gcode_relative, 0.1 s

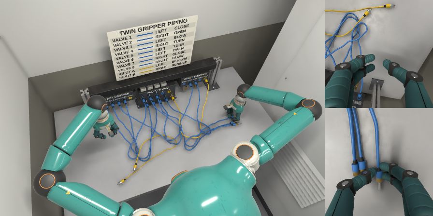R 346 -503 16, -1 0 -100, 97 -23 -1, 6, tips 0 -13 145, 12 9 146, -12 12 146. L 504 175 201, 1 0 -100, 0 100 0, 15, tips 0 17 146, 12 -16 146, -12 -15 147. Base. Camera -43 247 1128, 48 -32 -82, -53 -85 2

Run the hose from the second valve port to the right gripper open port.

T1 G91 G1 X0.2 Y0.6 Z11.1 A-0.3 B0.1 C0.2 S0.0
